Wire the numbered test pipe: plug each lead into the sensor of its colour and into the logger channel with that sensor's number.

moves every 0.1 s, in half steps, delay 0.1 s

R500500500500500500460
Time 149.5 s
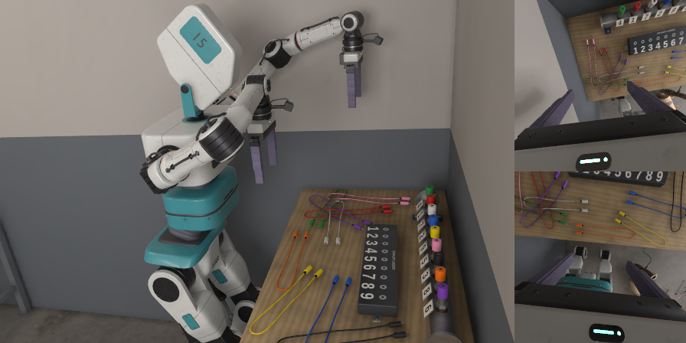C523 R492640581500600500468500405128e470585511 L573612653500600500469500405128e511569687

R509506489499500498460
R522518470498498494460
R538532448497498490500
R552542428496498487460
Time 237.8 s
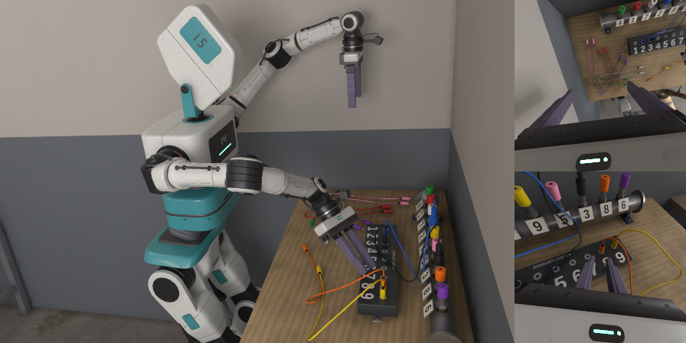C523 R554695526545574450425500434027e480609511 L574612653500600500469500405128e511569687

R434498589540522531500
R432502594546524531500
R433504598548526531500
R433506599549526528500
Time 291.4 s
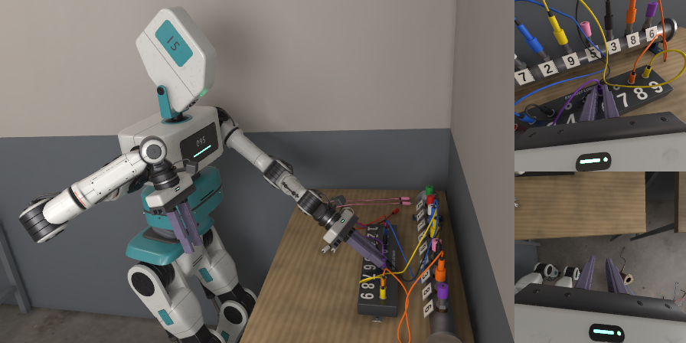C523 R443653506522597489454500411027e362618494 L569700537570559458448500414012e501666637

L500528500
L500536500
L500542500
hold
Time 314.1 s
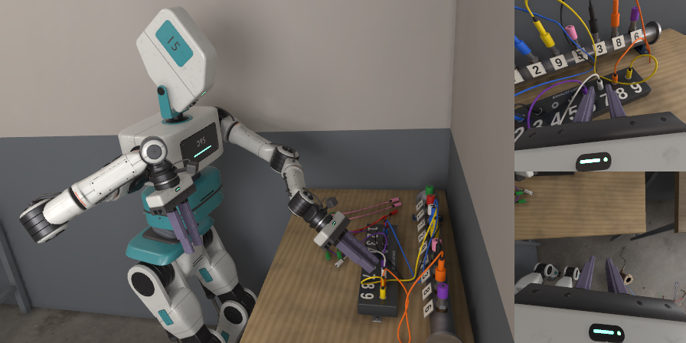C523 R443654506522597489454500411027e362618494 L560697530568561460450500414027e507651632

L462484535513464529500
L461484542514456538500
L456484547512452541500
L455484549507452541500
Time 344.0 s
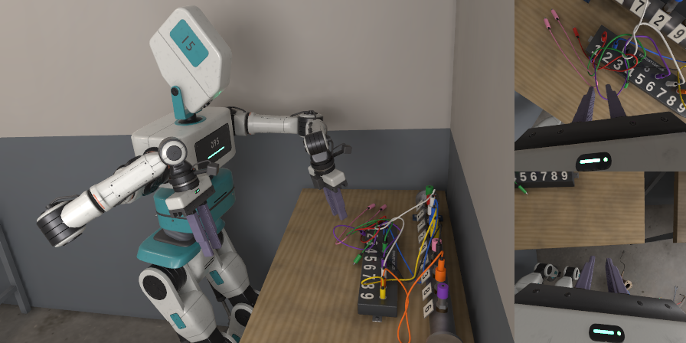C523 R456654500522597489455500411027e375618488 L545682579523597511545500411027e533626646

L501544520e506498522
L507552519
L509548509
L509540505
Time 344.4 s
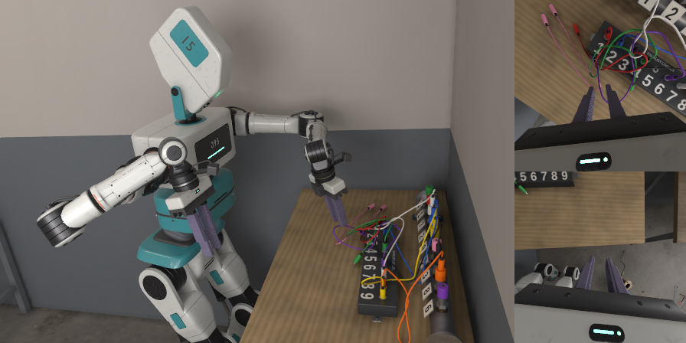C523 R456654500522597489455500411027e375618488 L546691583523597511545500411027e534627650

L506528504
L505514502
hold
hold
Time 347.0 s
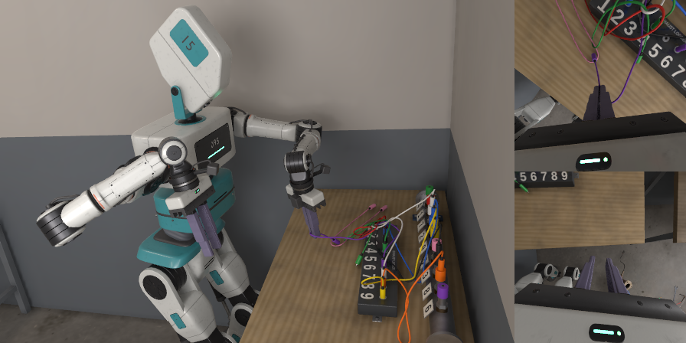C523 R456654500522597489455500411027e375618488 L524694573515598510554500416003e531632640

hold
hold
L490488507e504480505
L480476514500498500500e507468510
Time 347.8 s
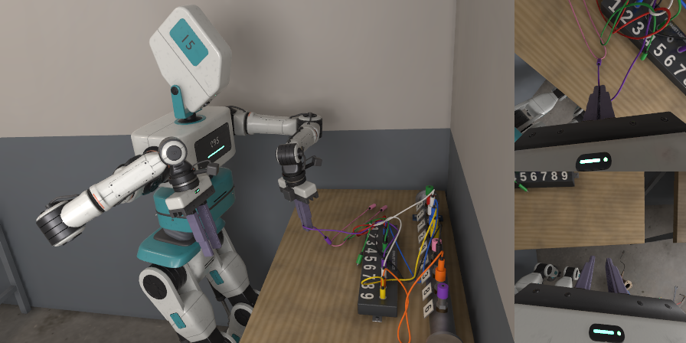C523 R456654500522597489455500411027e375618488 L518689578514599509558499419003e532626643

L481528538499478503500e506512526
L490544529499476503500
L497552521500476504500
L500552513499478503500
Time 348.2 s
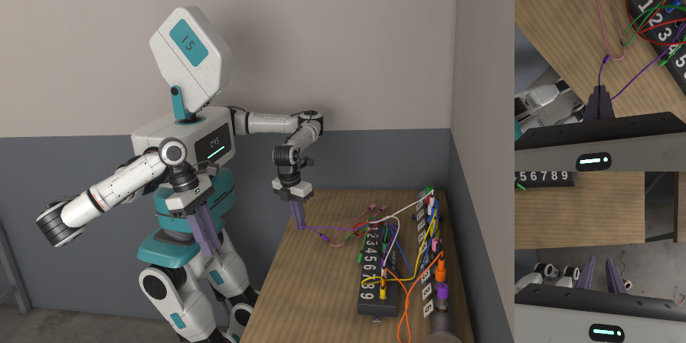C523 R456654500522597489455500411027e375618488 L514694586511599511571500430003e534628649

L503556510498480501500
L504554507498484501500
L504544505500492500500
L505532502
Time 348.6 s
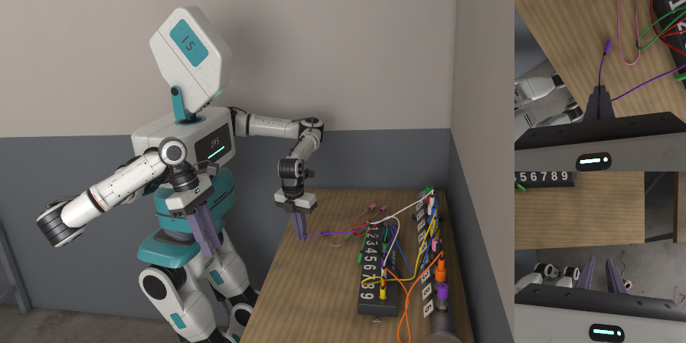C523 R456654500522597489455500411027e375618488 L515706589508599511581500442003e534635652

L503518501e497518504
hold
hold
hold
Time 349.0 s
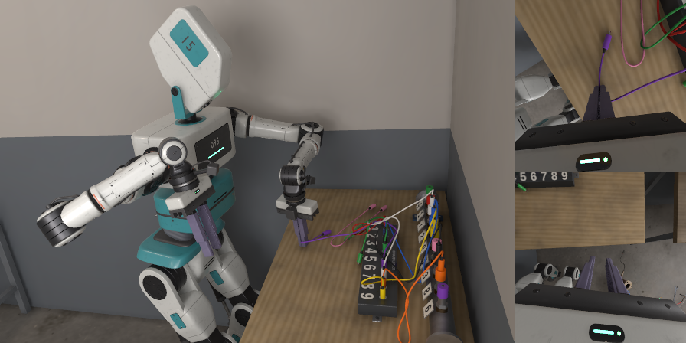C523 R456654500522597489455500411027e375618488 L515711589508599511582500442003e533638653

L500500500500500500524
hold
hold
hold
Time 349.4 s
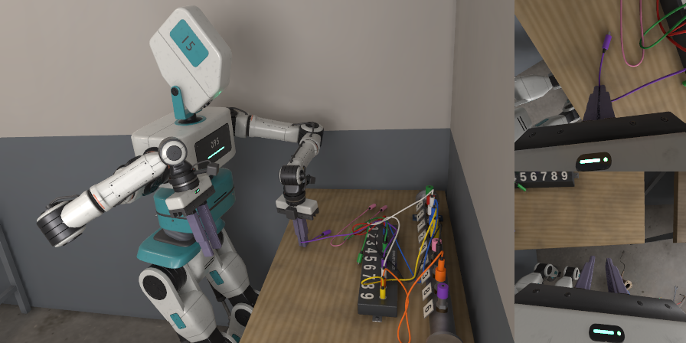C523 R456654500522597489455500411027e375618488 L515711589508599511582500442003e533638653

hold
hold
hold
hold
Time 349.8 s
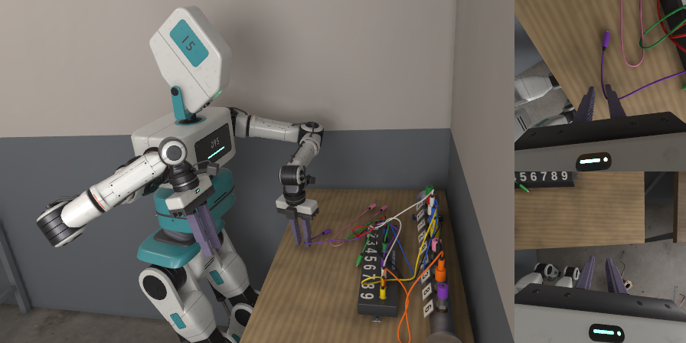C523 R456654500522597489455500411027e375618488 L515711589508599511582500442027e533638653

L501488502
L501478502500502500500
L505474502498510501500
L512476503496520502500
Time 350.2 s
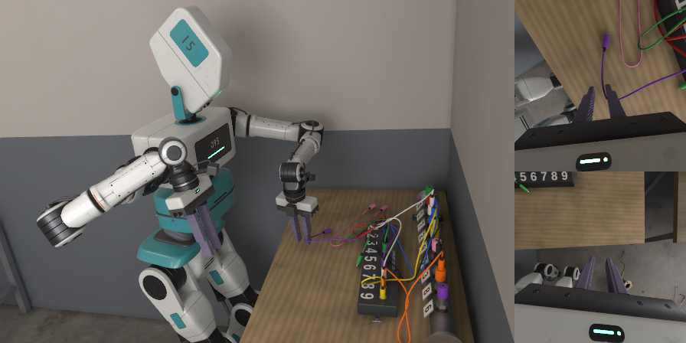C523 R456654500522597489455500411027e375618488 L516708589508599511581500441027e533637653

L520478504494530505500
L523482506493540508500
L529482510494550510500
L534484510494556510500
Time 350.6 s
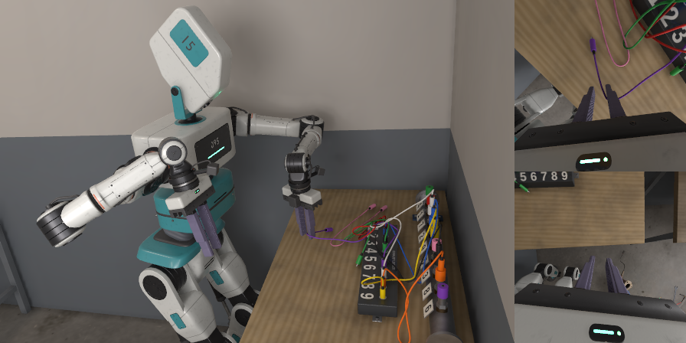C523 R456654500522597489455500411027e375618488 L520703591505600505563500422027e535634659

L535486512494556510500
L533490513495556512500
L536492514497554512500
L535492516499554512500e501490515
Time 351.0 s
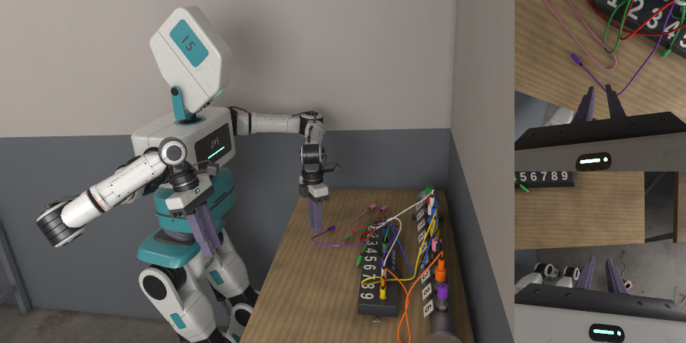C523 R456654500522597489455500411027e375618488 L528700593498600499525500403027e535633668

L535492516499554512500e501490511
L535494516501556511500e501492502
L535496516502556513500
L536496518503556512500
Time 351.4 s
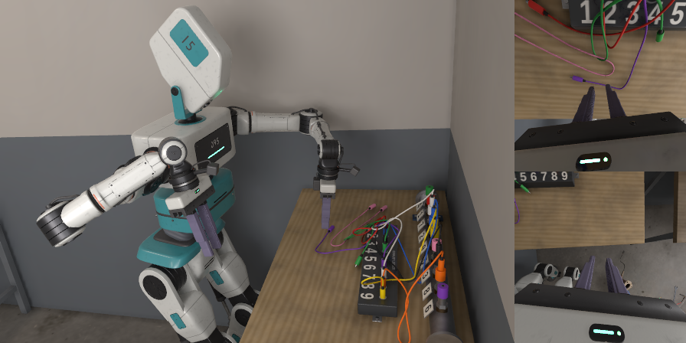C523 R456654500522597489455500411027e375618488 L536699597488599502484500401027e535631671

L538496519505558511500
L539496521507558510500
L539496521508558512500
L542498522510560511500
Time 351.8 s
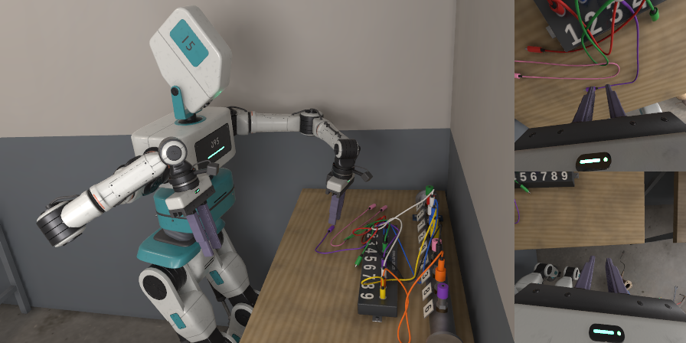C523 R456654500522597489455500411027e375618488 L544698601482598512444500417027e536630666

L542498522511560508500
L543498524510560506500
L546498522512560505500e496484464
L546498522513560505500e496480464
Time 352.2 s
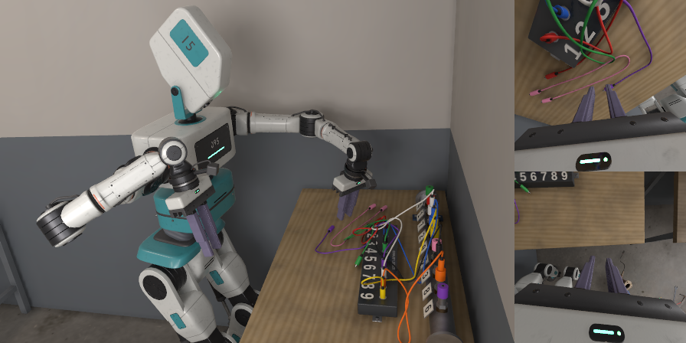C523 R456654500522597489455500411027e375618488 L553697606484595528413500450027e535629658

L548498521513560505500
L549498523514560502500
L548500521513560500500
L550502520513560498500
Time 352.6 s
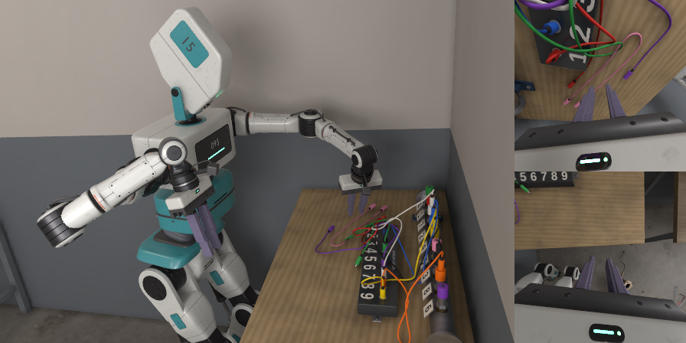C523 R456654500522597489455500411027e375618487 L564697611497591542400500494027e534626651

L551502517514560497500
L551504517513560496500
L550506516513560494500
L550510516513558494500e505488524
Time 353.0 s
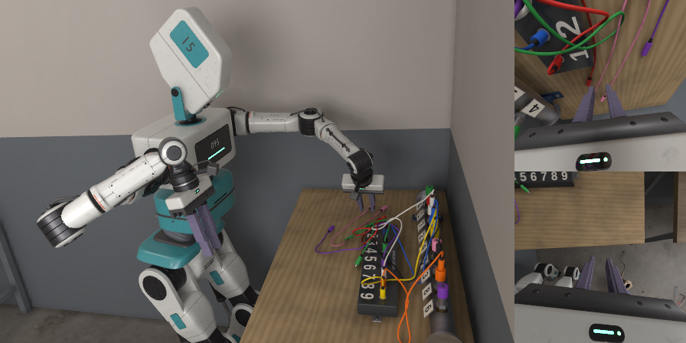C523 R456654500522597489455500411027e375618487 L575698615520586547408500539027e534625651

L544514512510552493500
L532516507508544494500
L520520504506534495500
L512522501503524496500
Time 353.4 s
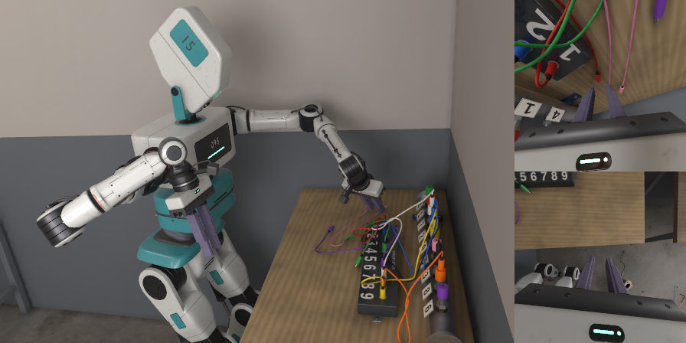C523 R456654500522597489455500411027e375618488 L584701617541581542428500570027e535624657

L504516500501512497500
hold
L500500500500500500500
hold
L500498500
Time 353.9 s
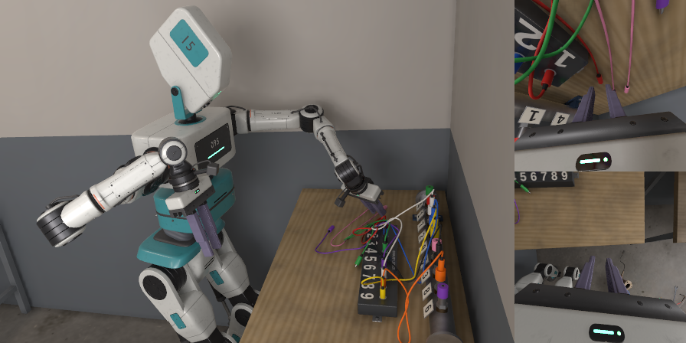C523 R456654500522597489455500411027e375618488 L585703617545580539434500575027e536625659

L500490500
L500482500
L500478500495498507500
L497480499488496512500
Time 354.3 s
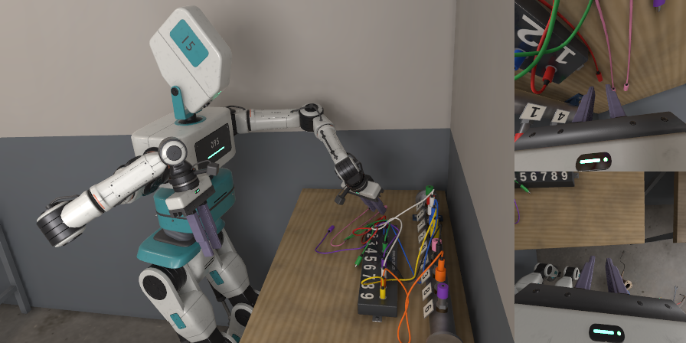C523 R456654500522597489455500411027e375618488 L585701617545580539434500575027e536624660

L496482497482492518500
L496486497479490521500
L499496503479490521500
L502510504479492521500
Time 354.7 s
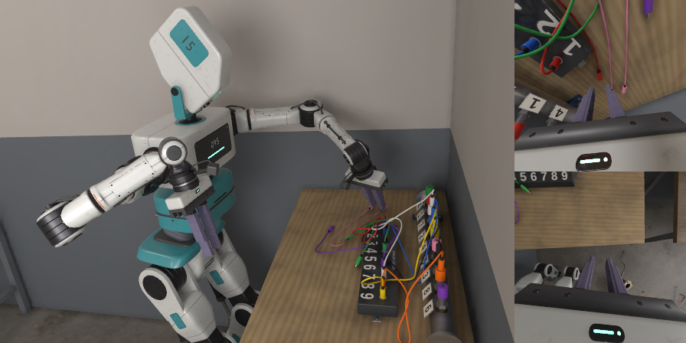C523 R456654500522597489455500411027e375618488 L584697617531590530430500571027e536622665

L502518504480492519500
L502520504485494514500
L501512502491496509500
L500504500
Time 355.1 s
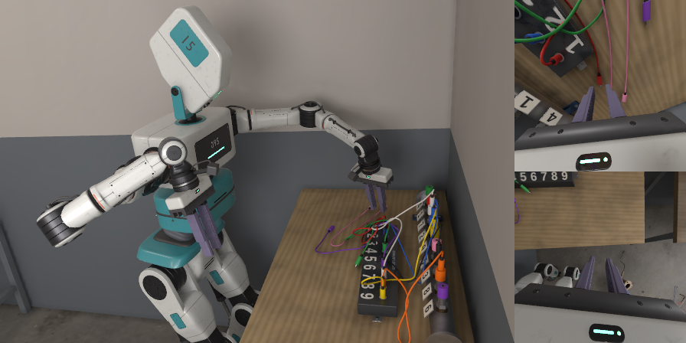C523 R456654500522597489455500411027e375618488 L585701618517597519426500567027e536624670

hold
hold
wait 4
L498500501
hold
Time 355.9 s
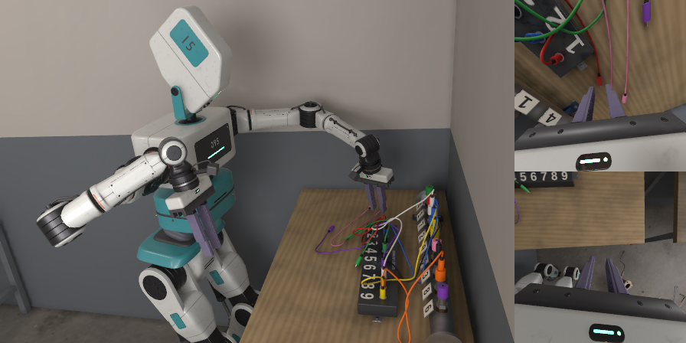C523 R456654500522597489455500411027e375618488 L584701618517597518426500567027e536624670

L500500500
hold
L500502500503502496500
L499506498509502491500
L499506498515504486500e501490479
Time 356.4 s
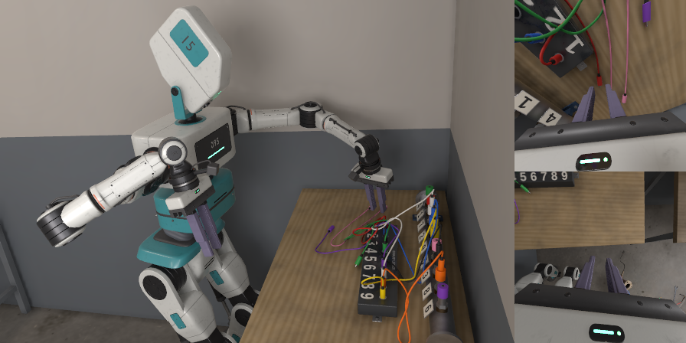C523 R456654500522597489455500411027e375618488 L584701618518597519426500567027e536624670

L500506500520504481500
L500504500523504478500
L500504500523504480500
L499504498522504480500
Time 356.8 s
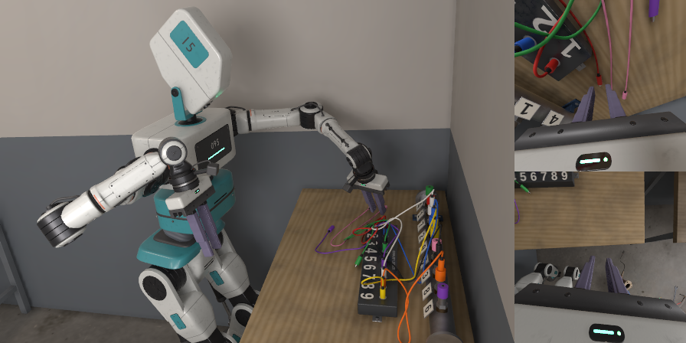C523 R456654500522597489455500411027e375618487 L584702618531590532428501569027e536623664

L497504499518504482500
L497504499512504488500
hold
hold
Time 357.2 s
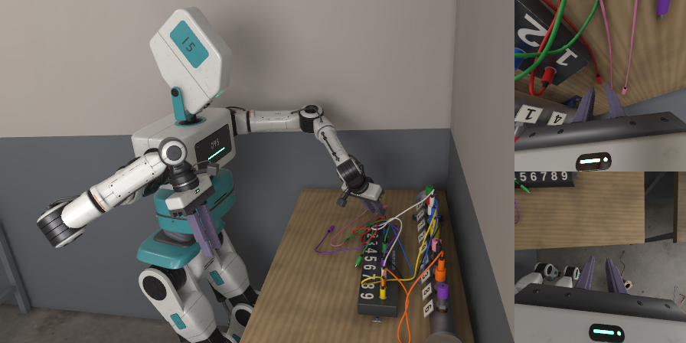C523 R456654500522597489455500411027e375618487 L584703618543580542430500572027e535624658

hold
L502518499500502500500
L502534499500506500500
L500534500e498510496
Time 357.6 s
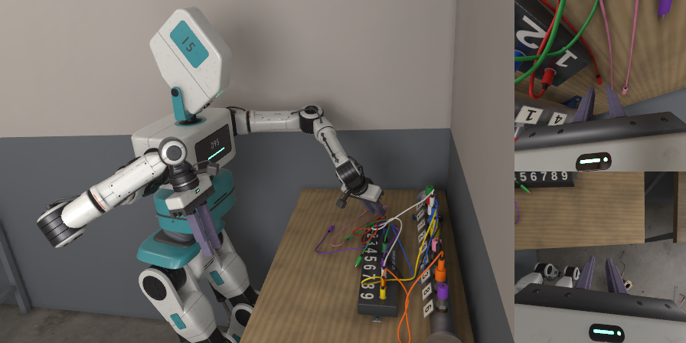C523 R456654500522597489455500411027e375618487 L584705618544580542431500572027e535625657

L500526500
L500518500
L500514500
hold
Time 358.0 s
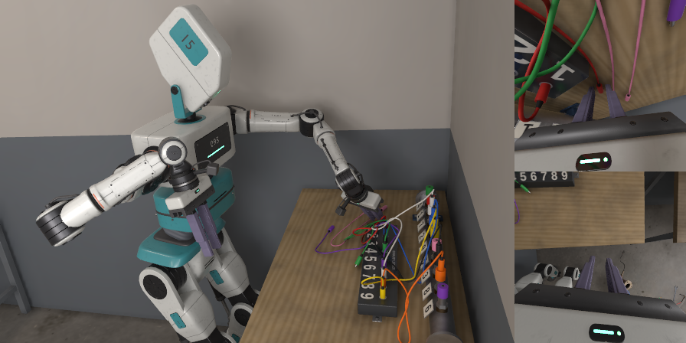C523 R456654500522597489455500411027e374617488 L584711618544580541432500573027e535628657

hold
hold
L500502500500500500473
hold
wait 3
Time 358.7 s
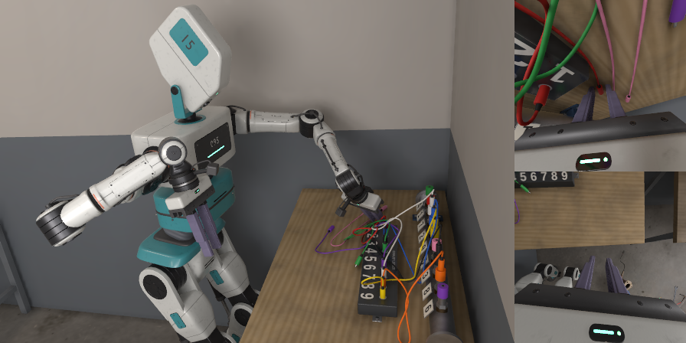C523 R456654500522597489455500411027e374617488 L584711618545580541432500573027e535628656

hold
hold
hold
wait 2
L500486500
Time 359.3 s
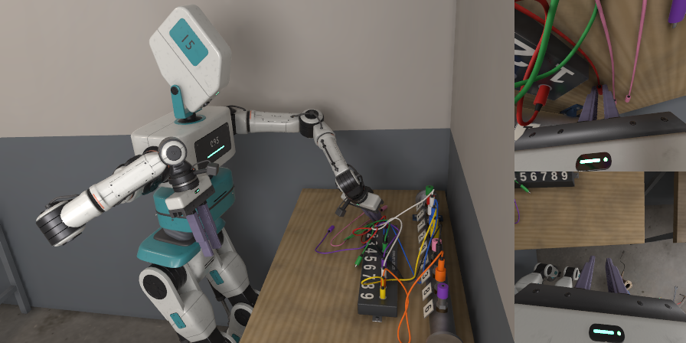C523 R456654500522597489455500411027e375617488 L584711618544580541432500573013e535628656

L500470500498500501500
L500462500495492504500
L496462502493482508500
L495460498488472512500
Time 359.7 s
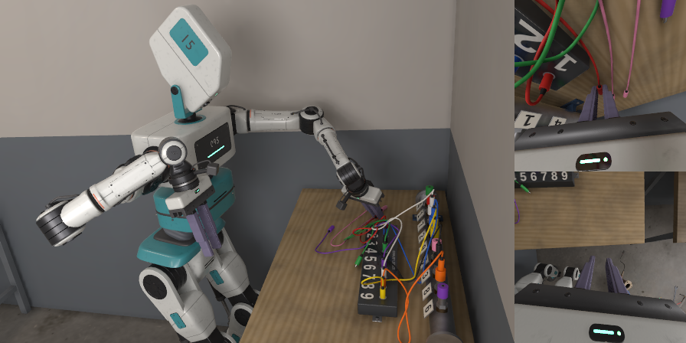C523 R456654500522597489455500411027e375617488 L584705617541582541429500571013e535626658

L491458495483464515500
L489450492477458516500
L488444488472452516500
L489444481469450513500
